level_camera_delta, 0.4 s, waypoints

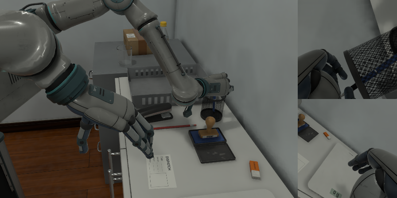R -57 318 353, 0 100 0, 100 0 9, 93, tips 15 -10 122, 21 103 119, 4 105 123, -13 105 119, -28 102 98. L 254 459 837, 21 27 94, -98 6 20, 2, tips 17 -32 104, 18 -64 105, 7 -34 84, -9 -31 78, -18 -31 69. Camera 1378, 0 53 85, 100 -1 0

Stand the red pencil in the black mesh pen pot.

Rt500500500 L500478487498502500522t499513503i498486500m500498502r500500500l500499502
